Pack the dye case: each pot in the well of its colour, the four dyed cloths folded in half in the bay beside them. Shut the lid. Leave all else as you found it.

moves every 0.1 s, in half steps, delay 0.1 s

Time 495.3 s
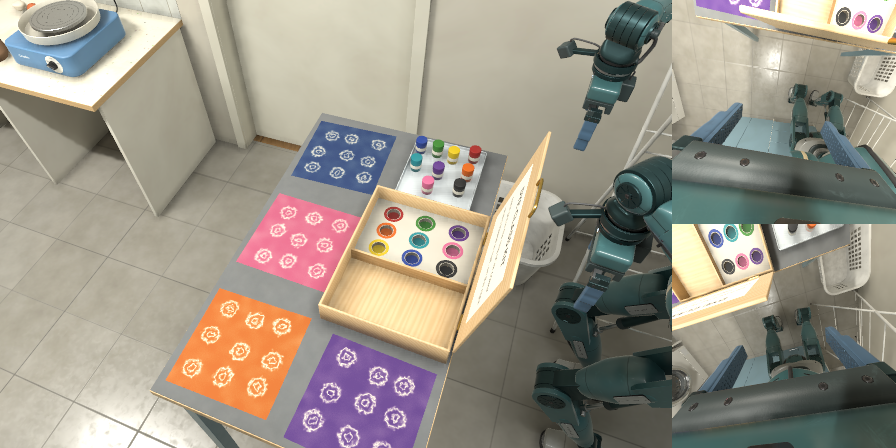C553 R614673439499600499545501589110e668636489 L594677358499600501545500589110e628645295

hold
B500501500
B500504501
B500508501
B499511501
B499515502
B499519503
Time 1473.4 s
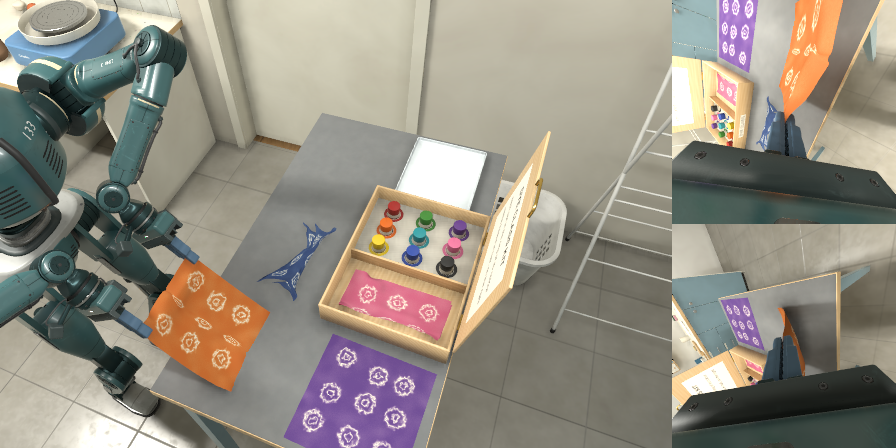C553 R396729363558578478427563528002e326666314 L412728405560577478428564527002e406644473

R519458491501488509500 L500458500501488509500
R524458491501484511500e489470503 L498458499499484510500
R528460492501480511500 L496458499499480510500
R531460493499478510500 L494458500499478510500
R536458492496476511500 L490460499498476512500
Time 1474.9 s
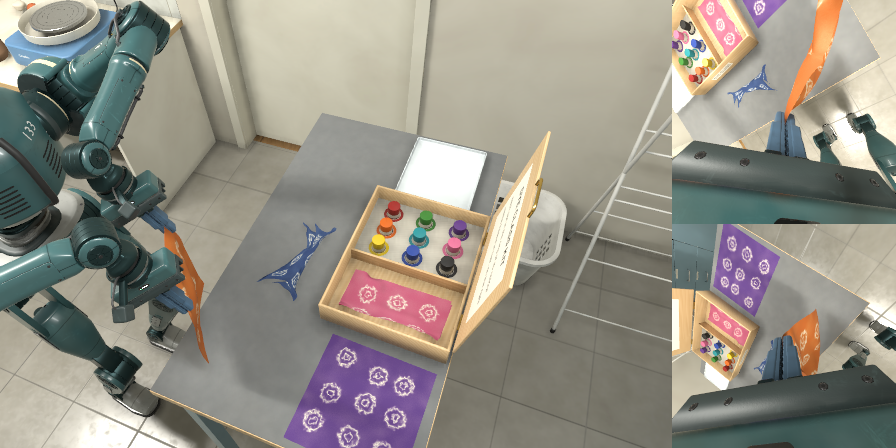C553 R426698361536593501413534464002e338652325 L408697403538592500414536464002e400634476

R543478511486470510500 L499480489488470511500e494492498
R541480515487468508500 L499482489486470510500
R541482517487468508500 L498482487487470508500
R539486516487470508500 L497484484487470508500
R536486518485470508500 L497486482485468508500
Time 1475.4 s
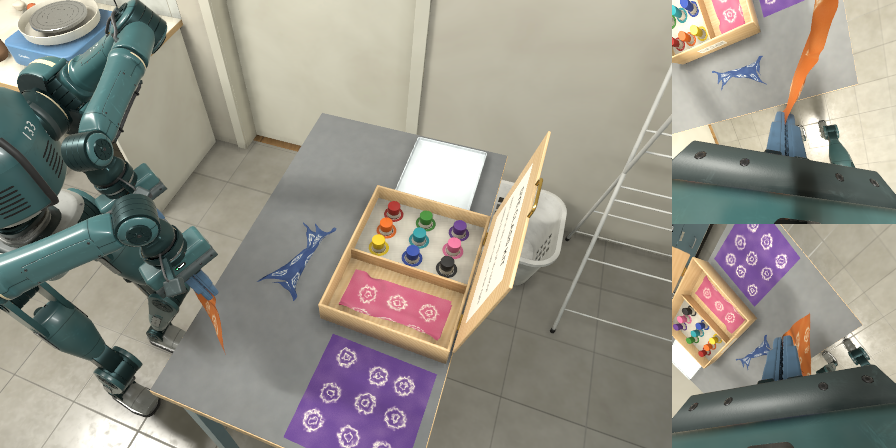C553 R438693365528596498425521437002e351651339 L407692400529596498426522437002e399632476

R531488520486468506500 L497486482483468507500
R529488522486468504500 L497488482486470506500
R528490519486470504500 L497490482486472504500
R526490518487472502500 L498492480487472502500
R520492517489476501500 L499492483489476501500
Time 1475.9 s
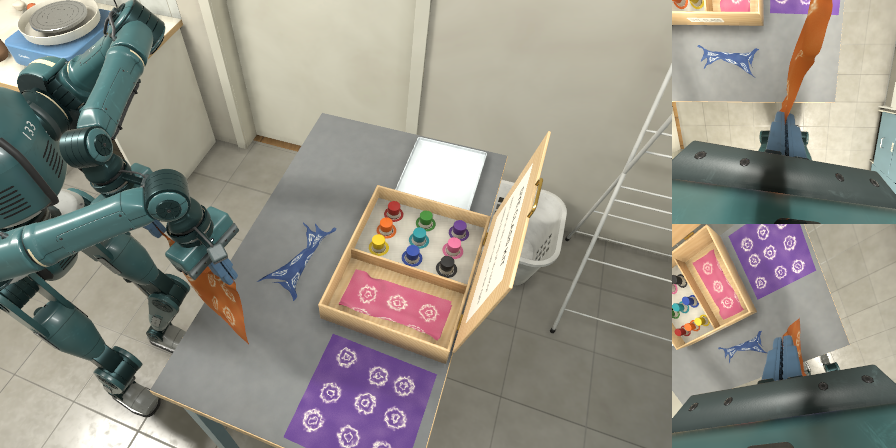C553 R446690371524597493445508417002e361651354 L406689395525596492446508416002e398632475

R517494514489480501500 L500492485491480501500
R513496512492482500500 L500494487492484500500
R511496512494486500500 L500496492494486500500
R506496506496490499500 L500498494496490501500
R505498504498494499500 L499498496498494499500
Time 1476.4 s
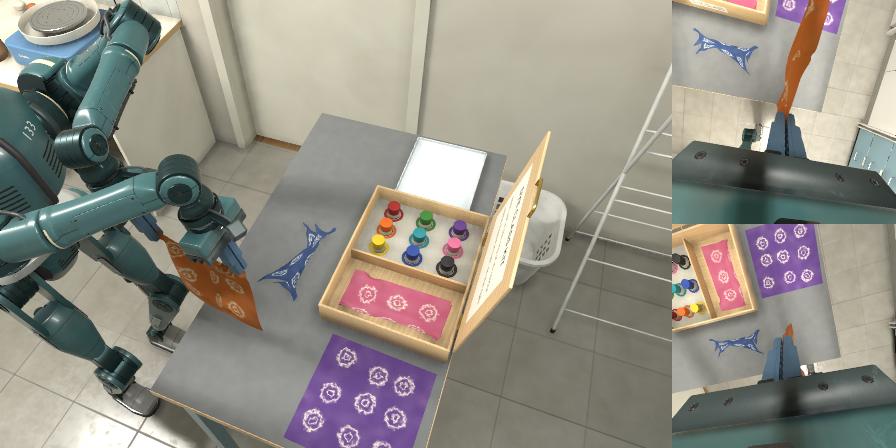C553 R449688374525596490460501408002e364652363 L406687392526596490461501408002e397631473

hold
hold
R500500500 L502500501
hold
hold
hold
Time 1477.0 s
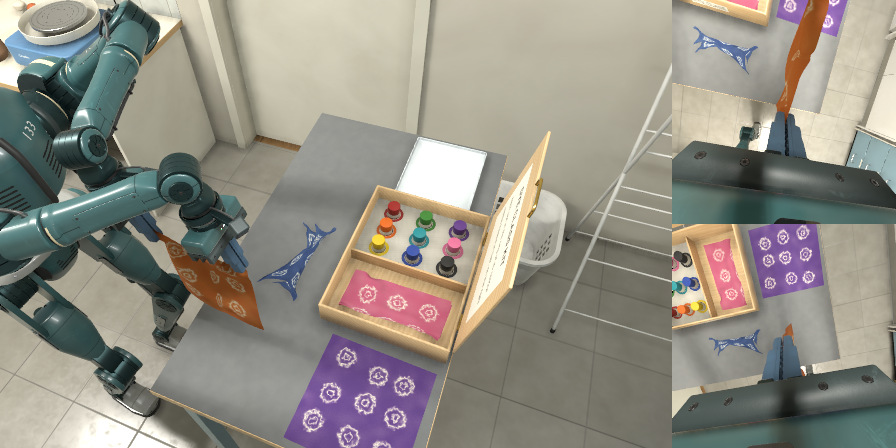C553 R450688375525596490462500408002e364652364 L406687392527596490462501408002e397631472

B502501500
B506505500
B510509500
B515514500
B520519501
B525523501
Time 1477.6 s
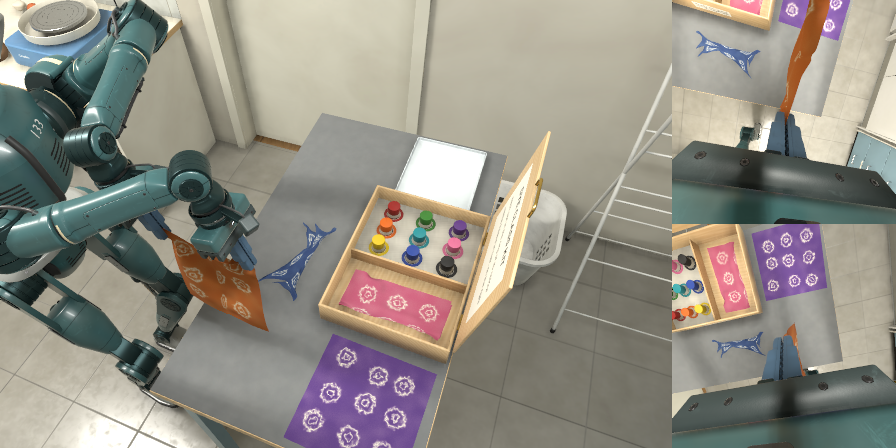C553 R455688376526596490462500408002e369652366 L411687393527596490462501408002e402631474

R504502501499500502500 B529526501
B533529501
B535532501
B538534501
R499500502 B539535501
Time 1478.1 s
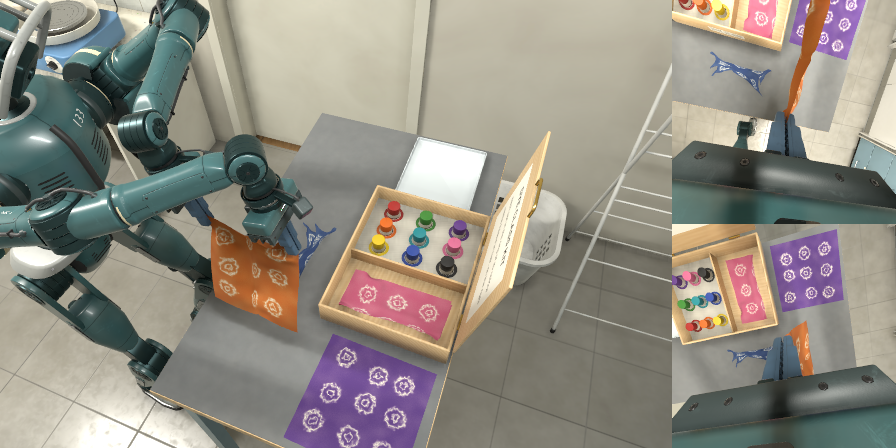C553 R476688384525596490462500408002e391652374 L432687401527596490462501407002e422631482

B540536501
B542538501
B542538501
B541537501
B540536501
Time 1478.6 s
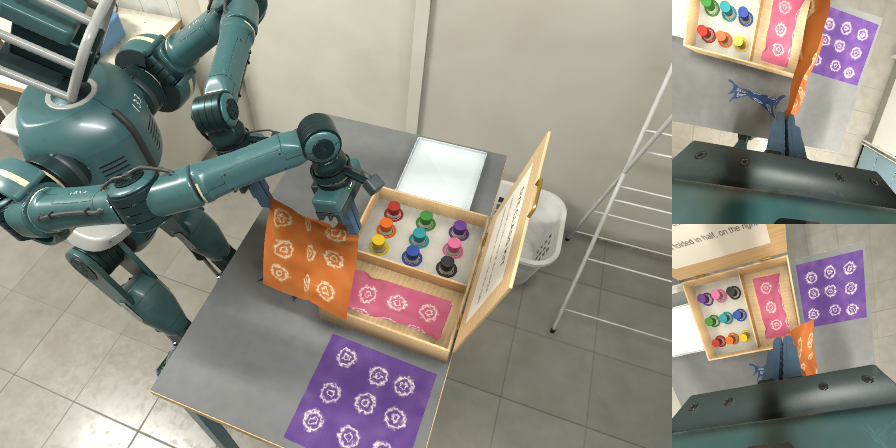C553 R504688395525596490462500407002e419652385 L460687412527596490463501407002e450631492

B538534501
B535531500
B532529500
B528526501
B524522501
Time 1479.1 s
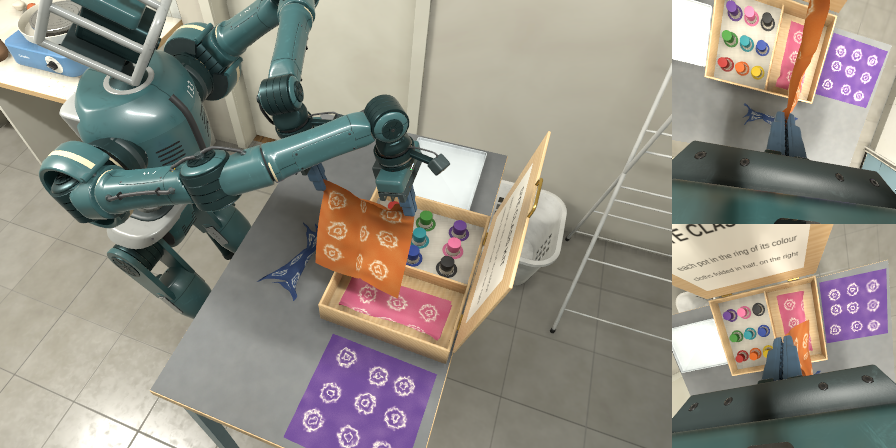C553 R530688404525596490462500407002e444652394 L486687421527596490463501407002e476631502

B520518501
B515514500
B510509500
B505504500
hold
